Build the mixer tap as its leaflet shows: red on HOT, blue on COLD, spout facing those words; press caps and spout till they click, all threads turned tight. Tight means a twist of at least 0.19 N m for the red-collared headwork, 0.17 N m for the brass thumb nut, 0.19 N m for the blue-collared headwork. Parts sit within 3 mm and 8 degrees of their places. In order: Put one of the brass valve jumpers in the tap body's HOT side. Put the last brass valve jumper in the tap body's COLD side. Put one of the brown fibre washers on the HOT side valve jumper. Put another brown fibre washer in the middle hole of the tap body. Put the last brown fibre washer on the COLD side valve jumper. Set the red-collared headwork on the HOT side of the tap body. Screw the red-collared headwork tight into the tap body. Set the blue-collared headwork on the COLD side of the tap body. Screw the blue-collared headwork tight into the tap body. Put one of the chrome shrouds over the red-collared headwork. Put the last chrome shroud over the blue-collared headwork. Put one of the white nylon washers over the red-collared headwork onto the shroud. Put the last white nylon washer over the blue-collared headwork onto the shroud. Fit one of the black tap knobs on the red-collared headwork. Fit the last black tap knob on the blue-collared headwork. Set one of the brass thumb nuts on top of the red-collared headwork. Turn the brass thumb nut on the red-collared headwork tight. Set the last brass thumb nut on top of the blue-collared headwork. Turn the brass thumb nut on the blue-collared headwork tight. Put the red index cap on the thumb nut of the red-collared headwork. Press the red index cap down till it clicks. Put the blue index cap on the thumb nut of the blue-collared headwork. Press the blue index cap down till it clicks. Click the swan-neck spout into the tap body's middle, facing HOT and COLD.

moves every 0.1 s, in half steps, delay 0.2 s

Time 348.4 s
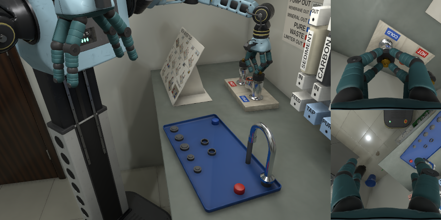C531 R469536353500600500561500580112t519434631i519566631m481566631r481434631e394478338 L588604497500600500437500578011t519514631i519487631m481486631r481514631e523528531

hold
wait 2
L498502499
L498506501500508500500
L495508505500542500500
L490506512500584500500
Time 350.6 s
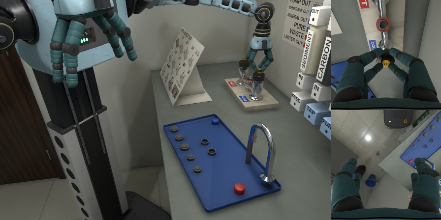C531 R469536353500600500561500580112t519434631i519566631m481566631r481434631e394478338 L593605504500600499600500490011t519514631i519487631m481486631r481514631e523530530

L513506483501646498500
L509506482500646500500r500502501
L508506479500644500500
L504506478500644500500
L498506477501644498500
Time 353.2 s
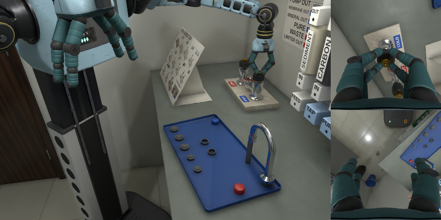C531 R469536353500600500561500580112t519434631i519566631m481566631r481434631e394477338 L591604495500600500401500514011t519514631i519487631m481485631r481514631e525531528

L516496511501358498500
L513496514500356500500
L510498517500356500500
L507498519500356500500
L504498522502358501500
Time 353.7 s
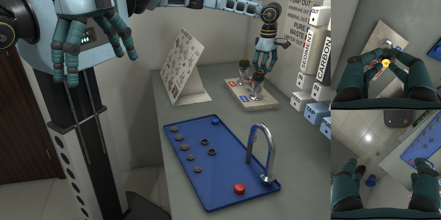C531 R469536353500600500561500580112t519434631i519566631m481566631r481434631e394477338 L595604497500600500430500429011t519514631i519487631m481486631r481514631e526533526

L500498521502358501500
L496498522502358501500
L490498520501356498500
L486498521501356498500
L481498517501356498500
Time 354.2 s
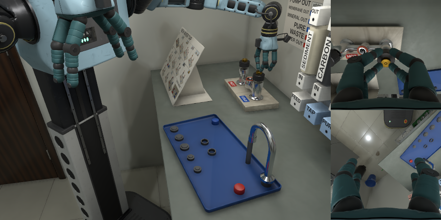C531 R469536353500600500561500580112t519434631i519566631m481566631r481434631e394478338 L597604501499600500519500402011t519514631i519487631m481486631r481514631e526533526

L479498515500356500500
L476498510500358500500
L476498506500358500500
L475498501499358502500
L474498497499356502500
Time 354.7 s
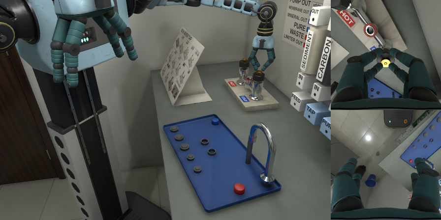C531 R469536353500600500561500580112t519434631i519566631m481566631r481434631e394478338 L594604504500600500592500460011t519514631i519487631m481486631r481514631e524530529

L474498495499356502500
L475498491500356500500
L479498486500356500500
L482498483500356500500
L487498480500358500500
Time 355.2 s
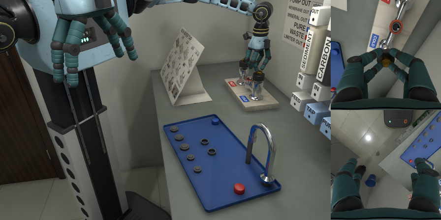C531 R469536353500600500561500580112t519434631i519566631m481566631r481434631e394477338 L590604504500600500585500553011t519514631i519487631m481486631r481514631e522526532

L489498478500358500500
L494498478500358500500
L498498477500356500500
L502498478500356500500
L506498479500364500500
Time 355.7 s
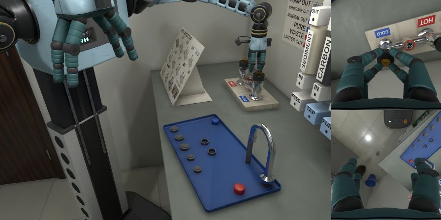C531 R469536353500600500561500580112t519434631i519566631m481566631r481434631e394477338 L587604500500600500505500600011t519514631i519487631m481486631r481514631e521526532

L506498485498400499500
L502498492498442499500
hold
L496498499500492500500
hold
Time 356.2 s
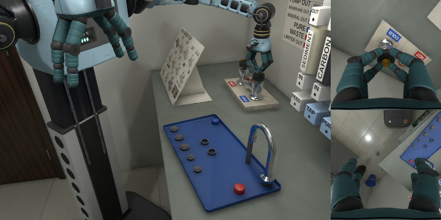C531 R469536353500600500561500580112t519434631i519566631m481566631r481434631e394477338 L589604497500600500432500573011t519514631i519487631m481486631r481514631e523528530

hold
hold
L498506499
L498510501500508500500
L492512506500544500500
L489508511501584498500
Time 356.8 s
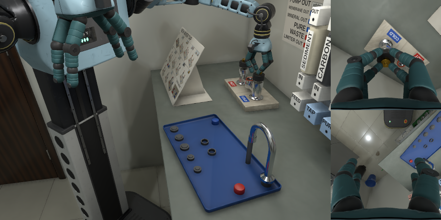C531 R469536353500600500561500580112t519434631i519566631m481566631r481434631e394477338 L589604496500600500429500571011t519514631i519487631m481486631r481514631e523529530

L489508518501618498500
L492506523500636500500
L496506524499642502500r500501501
L500506523499644502500
L504506522499644502500
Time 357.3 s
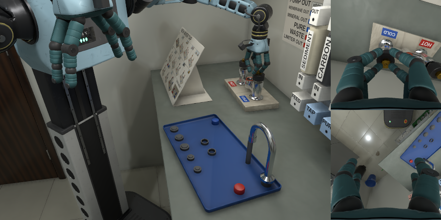C531 R469536353500600500561500580112t519434631i519566631m481566631r481434631e394477338 L587605499501600500474500597011t519514631i519487631m481486631r481513630e522527531

L509506521499646502500
L512506518499646502500m500501500
L517506515500646500500
L518506511500644500500r500502502
L519506507500644500500
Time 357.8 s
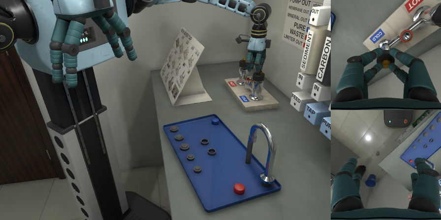C531 R469536353500600500561500580112t519434631i519566631m481566631r481434631e394477338 L588605503500600500565500576011t519514631i519487631m481486631r481513630e522526532

L520506501500644500500
L521508498502646501500
L521508493502646501500
L518506488502646501500
L514508485502644501500r500503502
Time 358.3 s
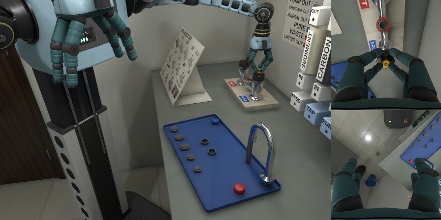C531 R469536353500600500561500580112t519434631i519566631m481566631r481434631e394477338 L593605505500600499600500491011t519514631i519487631m481486631r481513631e523530530

L513508483500644500500
L508508479500644500500
L504508478500646500500r500504502
L500508477501646498500
L496508476502646499500
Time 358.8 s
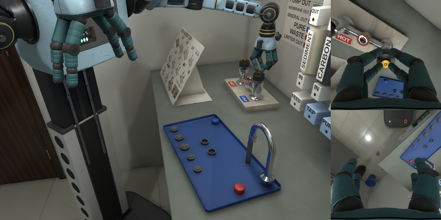C531 R469536353500600500561500580112t519434631i519566631m481566631r481434631e394477338 L596605502500600499549500413011t519514631i519487631m481486631r481513631e526534527

L492508477501644498500
L487508478500644500500
L484508481500644500500r500505502
L481508484500644500500
L478508488500646500500
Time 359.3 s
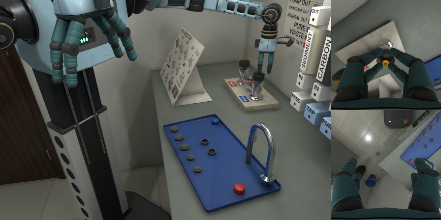C531 R469536352500600500561500580112t519434631i519566631m481566631r481434631e394477338 L596605498500600500456500410011t519514631i519487631m481486631r481513631e526535525

L475508491500646500500r500506502
L474508497500646500500
L475506501498638499500
L481500503498602501500
L489494503r500506502
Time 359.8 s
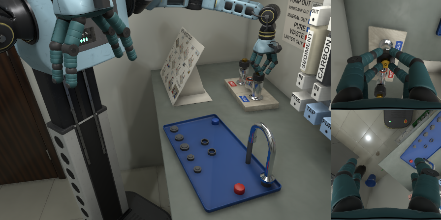C531 R469536352500600500561500580112t519434631i519566631m481566631r481434631e394477338 L593605495500600501401500486011t519514631i519487631m481486631r481513631e525533527

hold
L496494501500508500500
Lr500498499
Lr500496498
Lm500499500
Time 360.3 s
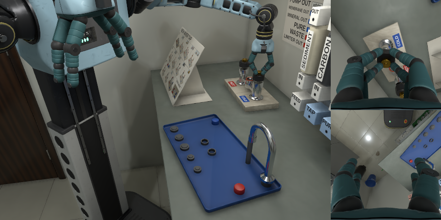C531 R469536353500600500561500580112t519434631i519566631m481566631r481434631e394478338 L591605495500600500405500530011t519514631i519487631m481487631r481518633e524531529

hold
L500498500500494500500
L504498499500458500500r500499500
L511498497500416500500
L516498500500380500500
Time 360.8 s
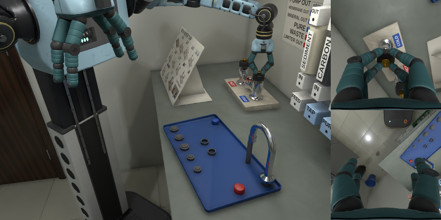C531 R469536353500600500561500580112t519434631i519566631m481566631r481434631e394477338 L591605495500600500404500529011t519514631i519487631m481486631r481515631e524531529

L518498503500364500500
L519498507501360498500
L516498509501358498500
L513498514501358498500
L510498517500356500500
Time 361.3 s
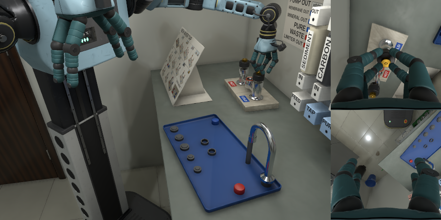C531 R469536353500600500561500580112t519434631i519566631m481566631r481434631e394477338 L594605496500600500412500452011t519514631i519487631m481486631r481514631e526534527

L507498521500356500500
L504498522500356500500
L500498523502358499500
L496498522502358499500
L490498520502358501500
